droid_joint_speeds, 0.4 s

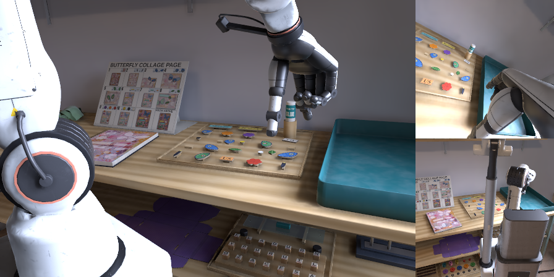R joints 27 -12 123 15 44 -54, 519 -143 172, 0 0 -100, 100 0 0, 99, tips 21 -16 175, 22 144 178, 8 65 117, -15 56 111, -31 56 117. Torso joints 401. Base. Camera -88 -465 353, 69 66 -31, 68 -73 -4

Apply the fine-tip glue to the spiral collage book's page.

[-0.02, 0.02, -0.02, -0.01, 0.00, 0.02, 0.30, 0.001, 0.009, 0.001, -0.001, -0.019, 0.005, -0.001, -0.002, -0.014, 0.003, 0.004, -0.008, 0.000, 0.006, -0.022, 0.000, 0.000, 0.000, 0.000]
